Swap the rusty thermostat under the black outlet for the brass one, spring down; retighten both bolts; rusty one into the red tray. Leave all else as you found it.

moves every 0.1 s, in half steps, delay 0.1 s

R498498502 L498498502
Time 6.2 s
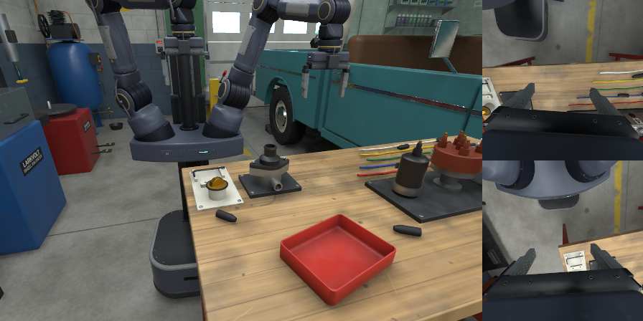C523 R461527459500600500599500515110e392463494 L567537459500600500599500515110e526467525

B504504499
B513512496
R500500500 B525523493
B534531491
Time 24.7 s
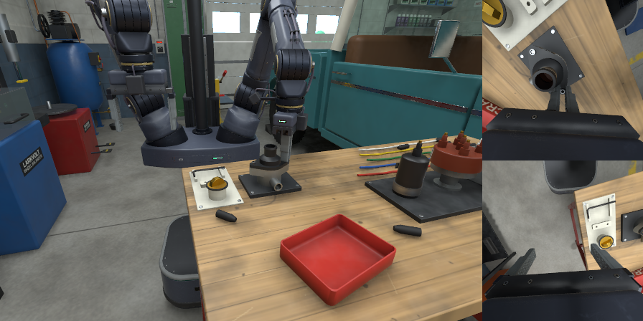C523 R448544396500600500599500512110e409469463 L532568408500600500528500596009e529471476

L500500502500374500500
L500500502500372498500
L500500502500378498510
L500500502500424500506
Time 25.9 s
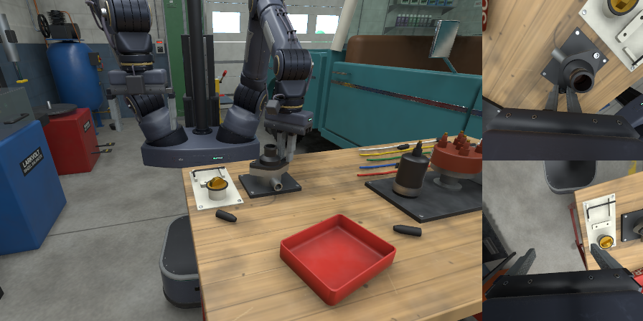C523 R448544396500600500599500512110e409469463 L532568408500600500427500568015e521470475

L504488502500626500500
L506492504500626500500
L506496504500628500500
L504500504500626500500
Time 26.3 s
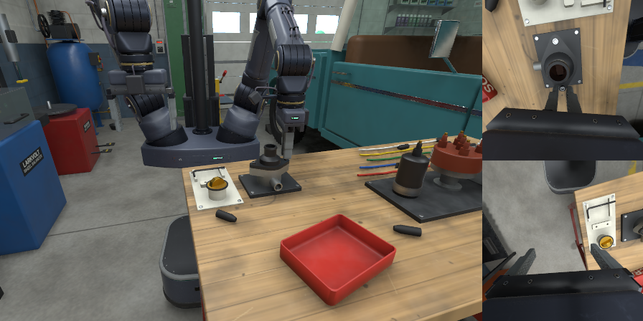C523 R448544396500600500599500512110e409469463 L532566408500600500505500600015e528470477

L500500502500628500500
L498498502500628500500
L498498502500628500500
L500498502500626500500
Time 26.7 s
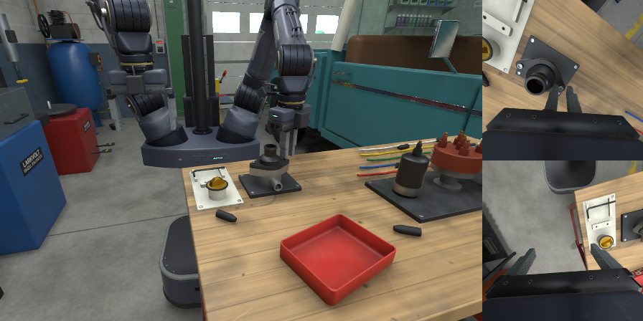C523 R448544396500600500599500512110e409469463 L533566409500600500581500558015e533471478

L500500502500628500500
L500498502500628500500
L498500502500626500500
L496502500500624500500
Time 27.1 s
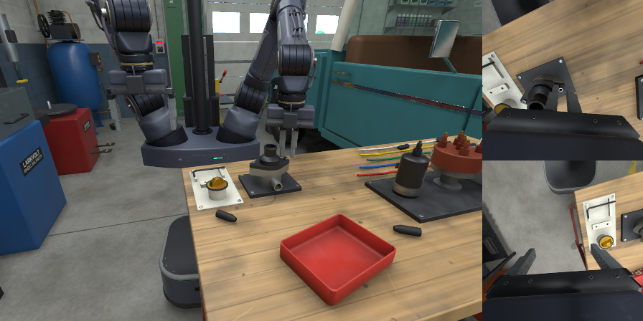C523 R448544396500600500599500512110e409469463 L533566409500600500596500472015e538472479

L494506500500626500500
L494510500500626500500
L496512502500626500500
L498508502500628500500
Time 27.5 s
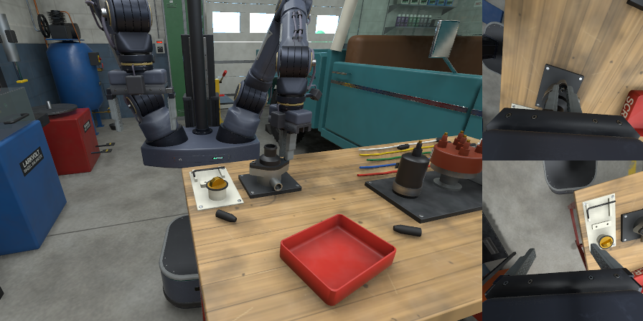C523 R448544396500600500599500512110e409469463 L532567408500600500539500408015e542474478

L498502502500620500485
L498498502500576500500
hold
hold
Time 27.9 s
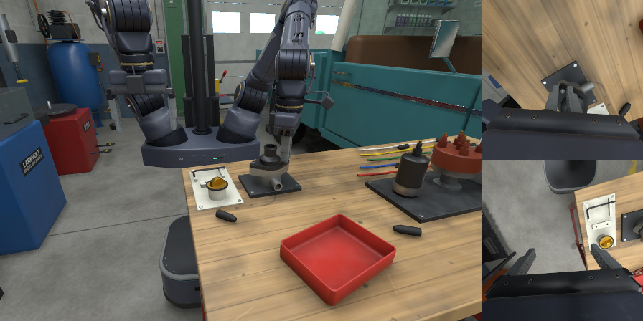C523 R448544396500600500599500512110e409469463 L532568408500600501464500407010e546476478

L498498502498492500500
L498498502498450500500
L498498502500404500500
L498498502500378500500
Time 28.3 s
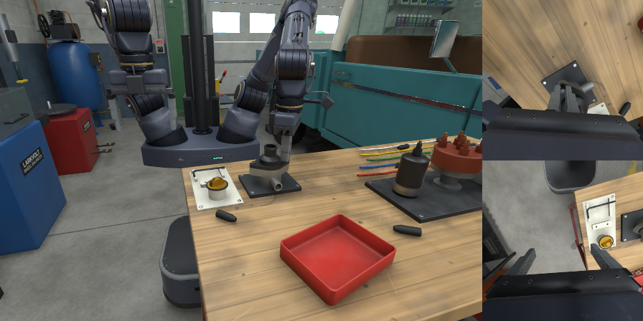C523 R448544396500600500599500512110e409469463 L532568408500600500474500404009e545476478

L500498502500374500500
L500498502500374500500
L500498502500372500500
L498498502500374500500
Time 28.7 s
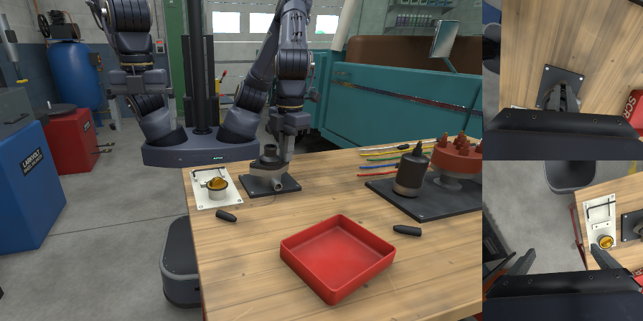C523 R448544396500600500599500512110e409469463 L532568408500600500558500418009e541474478

L498498502500374500500
L498498502500374500500
L498498502500374500500
L498498502500372500500
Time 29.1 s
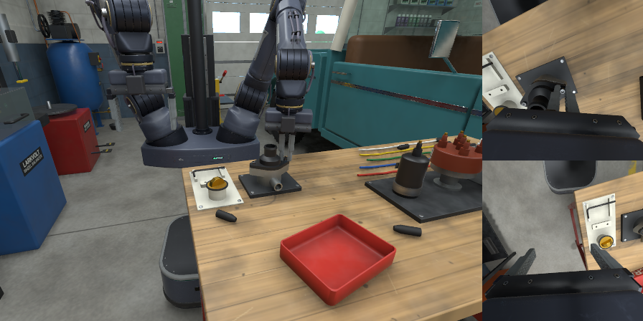C523 R448544396500600500599500512110e409469463 L532568408500600500600500493009e537472477

L498498502500374500500
L498498502500374500500
L498498502500374500500
L500498502500372500500
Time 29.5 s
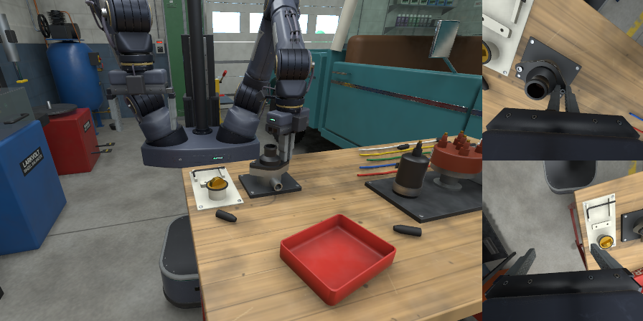C523 R448544396500600500599500512110e409469463 L532568408500600500568500574009e532471477

L500498502500374500500
L500498502500372500500
L500498502500372500500
L500498502500376500500
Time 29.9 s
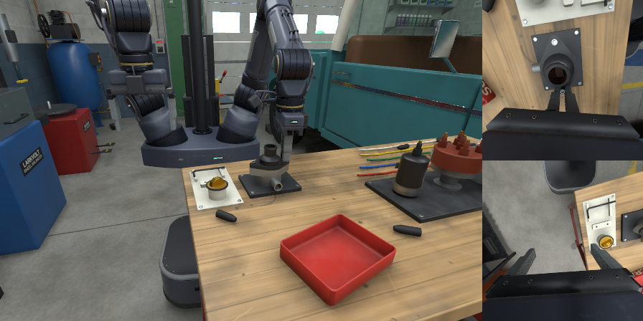C523 R448544396500600500599500512110e409469463 L532568408500600500483500599009e526470476

L500498502500384498510
L500498502500424498506
L500498502500468500500
L500498502500494500500
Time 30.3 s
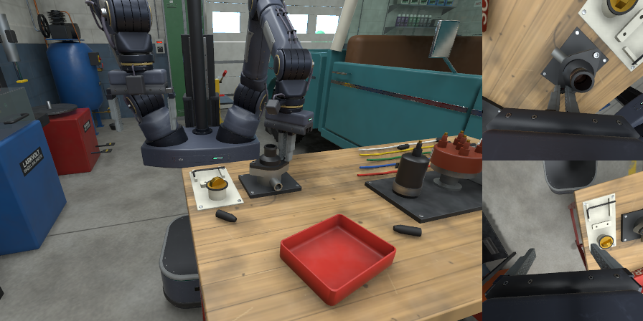C523 R448544396500600500599500512110e409469463 L532568408500600500420500560009e520470475

hold
hold
hold
hold
L498494502500550500500
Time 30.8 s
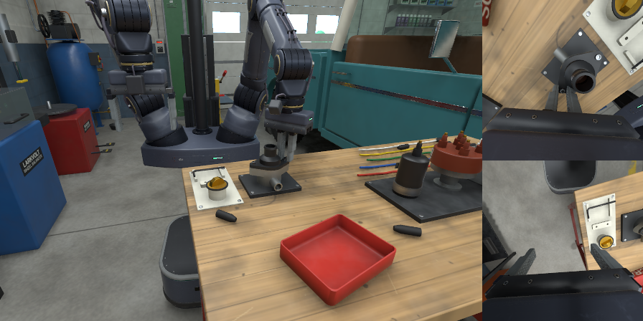C523 R448544396500600500599500512110e409469463 L532568408500600500418500558015e520470475

L498488502500600500500
L502486502498628500500
L504488504500626500500
L504492504500626500500
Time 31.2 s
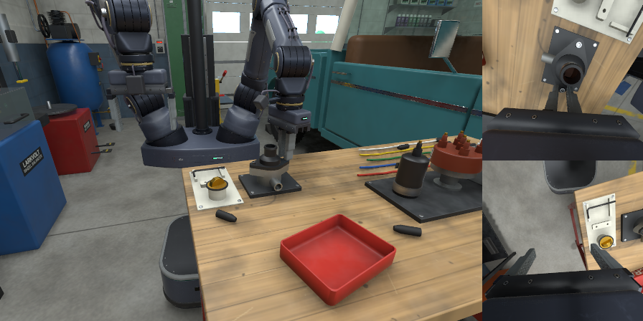C523 R448544396500600500599500512110e409469463 L532566408500600500461500592015e524470477

L504496504500628500500
L504500502500628500500
L502500502500626500500
L500498502500628500500
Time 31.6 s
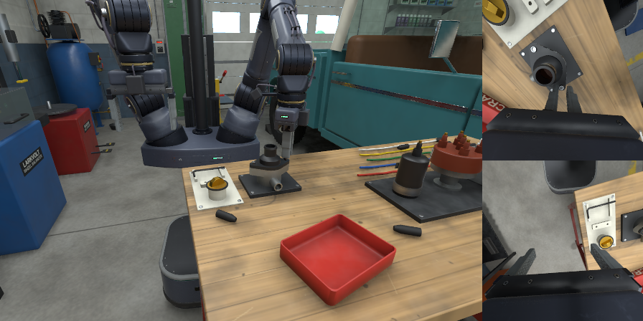C523 R448544396500600500599500512110e409469463 L533566409500600500548500588015e531470478

L500498502500626500500
L498498502500628500500
L498498502500628500500
L500498502500626500500
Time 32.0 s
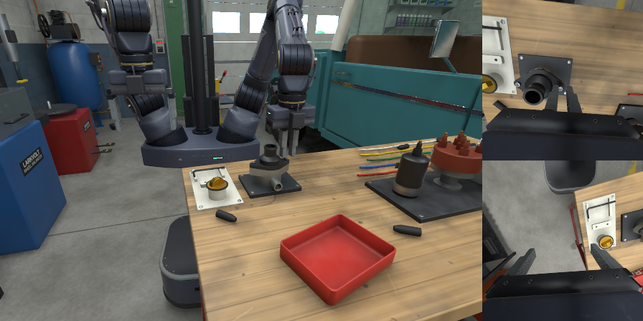C523 R448544396500600500599500512110e409469463 L533566409500600500598500517015e536472479

L500500502500628500500
L496502500500628500500
L494506500500626500500
L494510500500628500500
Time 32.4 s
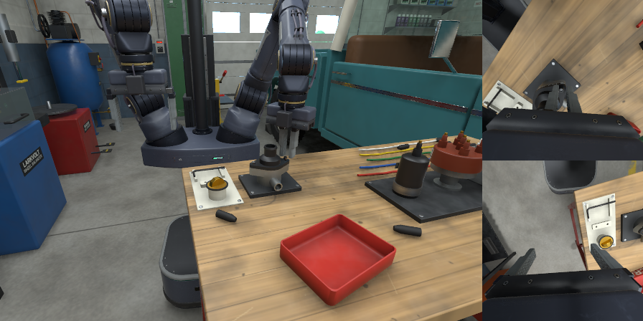C523 R448544396500600500599500512110e409469463 L533566408500600500576500435015e540473479

L496512502500626500500
L496508502498630500500
L498502502498620500485
L498498502500576500500
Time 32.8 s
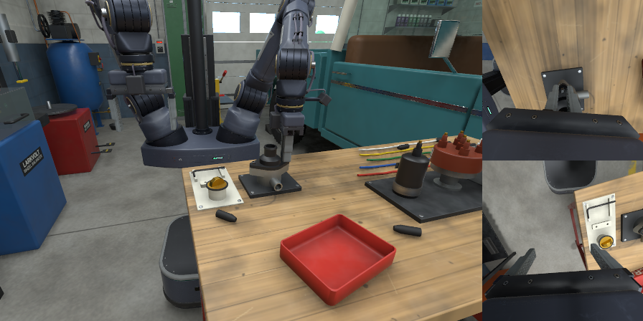C523 R448544396500600500599500512110e409469463 L532568408500600500495500400015e544475478

L498498502500530500500
hold
hold
hold
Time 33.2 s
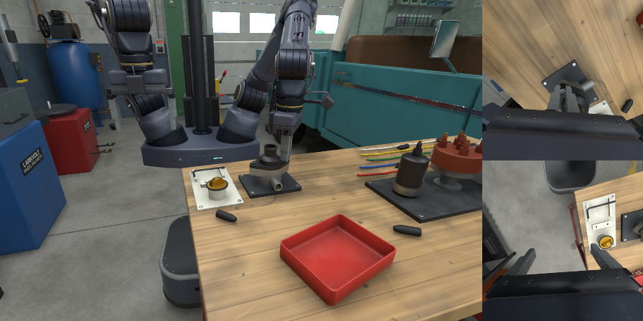C523 R448544396500600500599500512110e409469463 L532568408500600500462500408009e546476478

L500498502500490500500
L500498502500450500500
L500498502500404500500
L500498502500378500500
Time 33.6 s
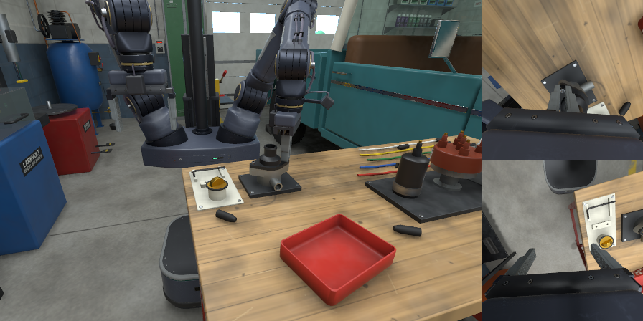C523 R448544396500600500599500512110e409469463 L532568408500600500474500404009e545476478

L500498502500372500500
L500498502500372500500
L500498502500374500500
L500498502502376500500
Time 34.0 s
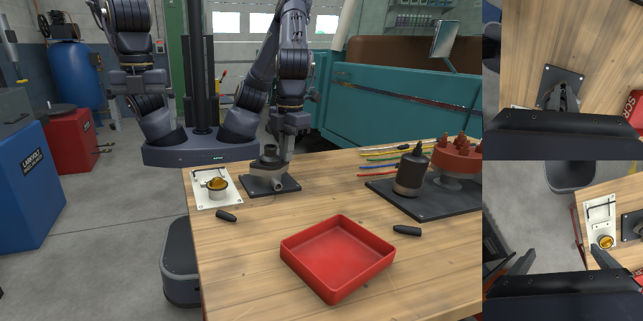C523 R448544396500600500599500512110e409469463 L532568408500600500558500419009e541474478

L500498502502376500500
L500498504500374500500
L498498502500374500500
L498498502500374500500
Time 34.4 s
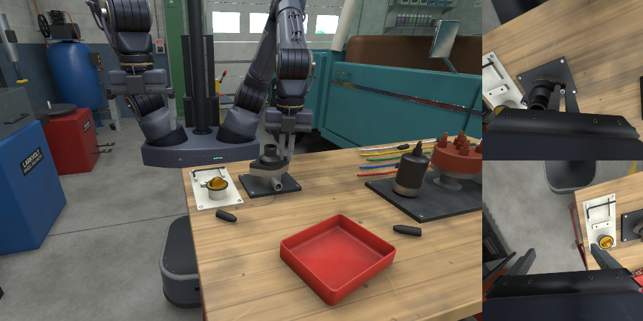C523 R448544396500600500599500512110e409469463 L532568408500600500600500494009e536472478

L498498502500372500500
L498498502500374500500
L498498502500374500500
L498498502500374500500
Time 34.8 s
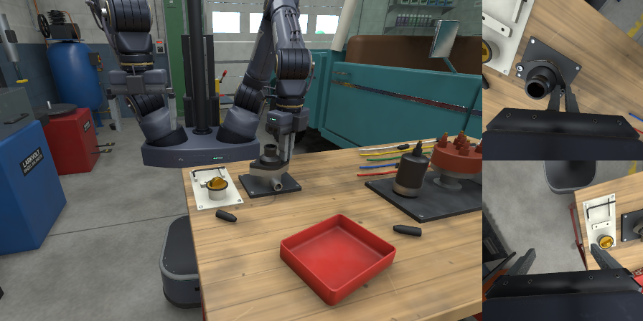C523 R448544396500600500599500512110e409469463 L532568408500600500567500574009e531471477

L498498502500374500500
L498498502500374500500
L498498502500372500500
L498498502500374500500
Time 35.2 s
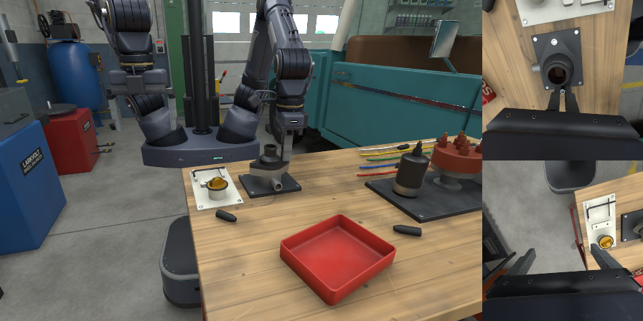C523 R448544396500600500599500512110e409469463 L532568408500600500484500599009e526470476

L498498502500380500510
L498498502500422500506
L498498502500468500500
hold
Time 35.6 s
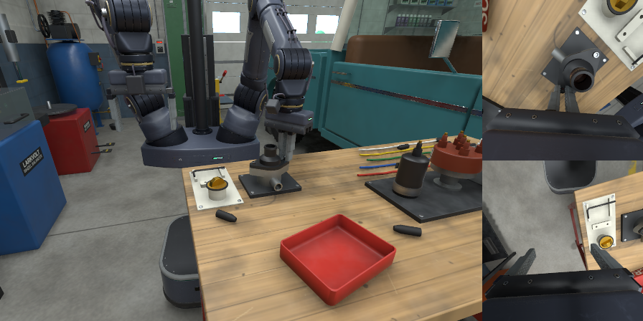C523 R448544396500600500599500512110e409469463 L532568408500600500420500560012e520470475

L500498502500510500500
L500494502500552500500
L500488502500596500500
L502486502500622500500
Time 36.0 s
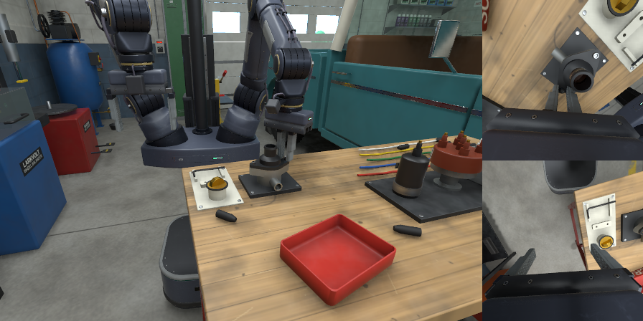C523 R448544396500600500599500512110e409469463 L532568408500600500426500567015e521470475

L504488502500628500500
L506494504500626500500
L506496504500628500500
L502498504500628500500
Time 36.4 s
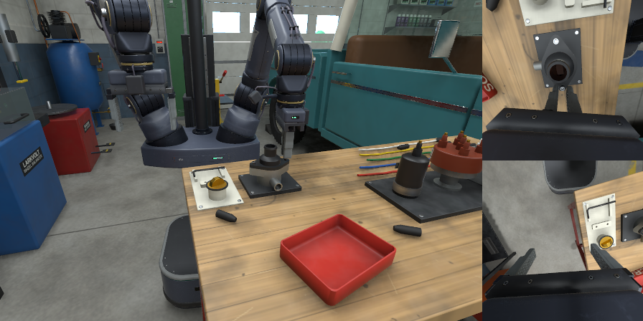C523 R448544396500600500599500512110e409469463 L532566408500600500504500600015e527470477

L500498502500628500500
L500500502500628500500
L500498502500628500500
L498498502500626500500
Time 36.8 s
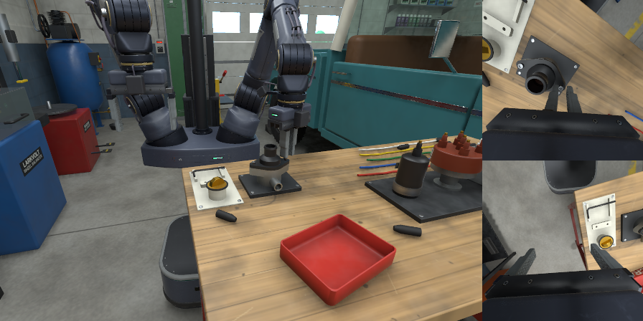C523 R448544396500600500599500512110e409469463 L533566409500600500581500558015e533471479

L498498502500628500500
L500500502500626500500
L500500502500626500500
L496502500500626500500
